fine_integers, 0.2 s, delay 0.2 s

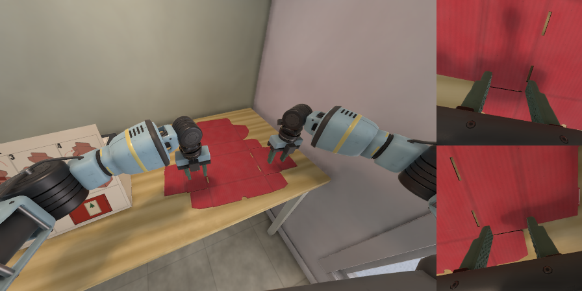R 581 -294 56, 1 5 -100, 14 -99 -5, 50. L 538 40 55, 1 -4 -100, 14 -99 4, 50. Base. Camera 196 -8 518, 73 -7 -68, -10 -100 0
58106,-29399,5558,-30809,-2162,-191,5034,53773,3954,5485,30947,2211,96,4970,0,0,0

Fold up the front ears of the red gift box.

52076,-31675,6678,-30333,-2121,-31,5034,47267,4450,6460,30500,2175,65,4970,-12,-8,3
